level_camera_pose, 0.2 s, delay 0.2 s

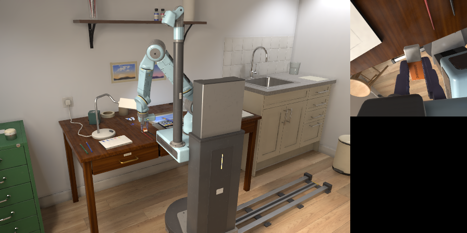R -201 624 1574, -4 99 13, 95 -1 32, 21. Base. Camera 731, 0 33 94, 100 -1 0
R450656643496599513595499532021 B500500500

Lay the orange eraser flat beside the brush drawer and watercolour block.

R447661647496599513595499532011
